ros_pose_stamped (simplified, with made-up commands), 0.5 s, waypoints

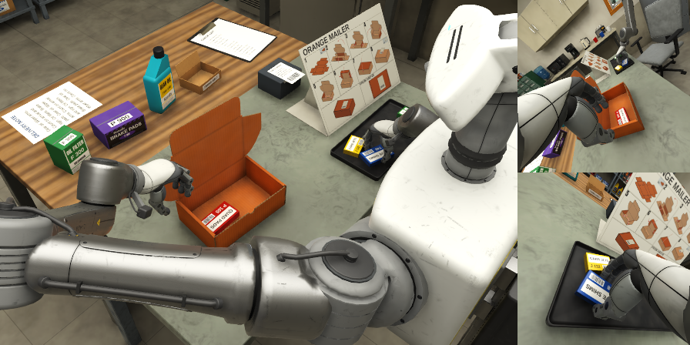R 409 -537 28, 0 0 -100, 94 -34 0, 50, tips 13 16 134, 26 83 135, 7 83 135, -11 46 60. L 564 120 267, 2 -17 -99, -10 98 -17, 44, tips 14 -21 134, 25 -81 135, 6 -81 135, -11 -81 131. Base. Camera -33 510 1087, 46 -51 -73, -75 -66 -1
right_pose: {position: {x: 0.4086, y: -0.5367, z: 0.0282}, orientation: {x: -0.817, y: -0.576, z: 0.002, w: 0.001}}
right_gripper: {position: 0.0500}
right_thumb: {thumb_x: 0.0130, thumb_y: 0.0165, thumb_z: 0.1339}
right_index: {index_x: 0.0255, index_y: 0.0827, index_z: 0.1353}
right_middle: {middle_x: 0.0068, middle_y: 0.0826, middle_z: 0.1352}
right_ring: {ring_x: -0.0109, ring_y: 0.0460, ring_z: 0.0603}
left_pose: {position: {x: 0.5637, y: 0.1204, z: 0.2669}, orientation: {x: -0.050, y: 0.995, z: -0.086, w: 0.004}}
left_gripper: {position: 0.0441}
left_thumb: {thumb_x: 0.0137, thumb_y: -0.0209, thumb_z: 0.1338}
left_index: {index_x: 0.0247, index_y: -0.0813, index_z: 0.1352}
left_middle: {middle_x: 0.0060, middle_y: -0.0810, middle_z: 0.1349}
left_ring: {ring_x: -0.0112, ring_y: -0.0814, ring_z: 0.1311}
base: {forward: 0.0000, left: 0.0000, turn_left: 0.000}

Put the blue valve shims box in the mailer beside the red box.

right_pose: {position: {x: 0.4183, y: -0.5154, z: 0.1223}, orientation: {x: -0.813, y: -0.583, z: 0.002, w: 0.000}}
right_gripper: {position: 0.0350}
right_thumb: {thumb_x: 0.0130, thumb_y: 0.0345, thumb_z: 0.1309}
right_index: {index_x: 0.0247, index_y: 0.0736, index_z: 0.1341}
right_middle: {middle_x: 0.0061, middle_y: 0.0734, middle_z: 0.1331}
right_ring: {ring_x: -0.0109, ring_y: 0.0471, ring_z: 0.0601}
left_pose: {position: {x: 0.5635, y: 0.1206, z: 0.2670}, orientation: {x: -0.050, y: 0.995, z: -0.086, w: 0.004}}
left_gripper: {position: 0.0447}
left_thumb: {thumb_x: 0.0138, thumb_y: -0.0207, thumb_z: 0.1338}
left_ring: {ring_x: -0.0112, ring_y: -0.0817, ring_z: 0.1318}
